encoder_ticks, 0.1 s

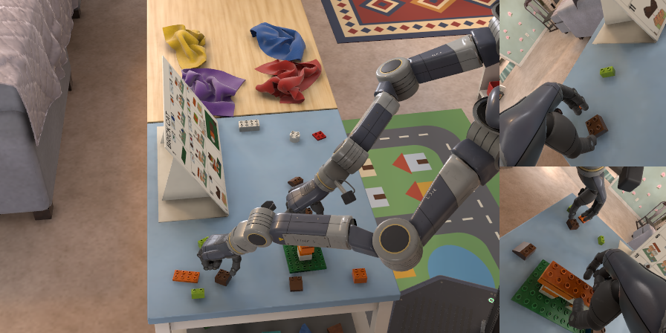R joints -20 62 -81 56 31 -58 59, 479 237 838, 0 0 -100, 88 48 0, 21, tips 17 20 108, 17 68 108, 7 45 63, -10 43 56, -22 42 51. L joints 52 62 -82 49 70 -41 -13, 632 406 811, 0 0 -100, -99 12 0, 43, tips 15 -18 124, 24 -76 125, 6 -75 125, -10 -40 66, -22 -39 59. Torso joints 603. Base. Camera 182 1436 2138, 26 -70 -66, -94 -33 -1
1821,2754,1123,2688,2401,1393,2718,21,17,20,108,17,68,108,7,45,63,-10,43,56,-22,42,51,2635,2748,1120,2601,2847,1581,1898,43,15,-18,124,24,-76,125,6,-75,125,-10,-40,66,-22,-39,59,603,0,0,2048

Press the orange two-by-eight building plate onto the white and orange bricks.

1824,2761,1128,2700,2405,1379,2715,24,17,20,107,16,73,108,7,44,68,-10,41,59,-21,41,52,2635,2748,1120,2601,2847,1581,1898,43,15,-17,124,23,-76,125,6,-76,125,-10,-40,66,-22,-39,59,603,0,0,2048
